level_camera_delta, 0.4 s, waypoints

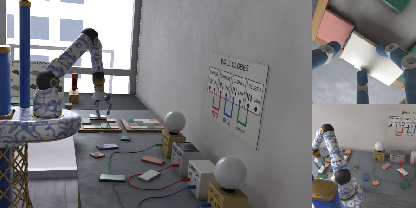R -304 574 2197, 9 100 3, -96 10 -26, 54, tips 0 -45 147, 28 12 151, -27 12 150. Base. Camera 638, 2 22 98, 100 -8 0

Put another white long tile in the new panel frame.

R501502497500500496485t500500500i487498497m514498496
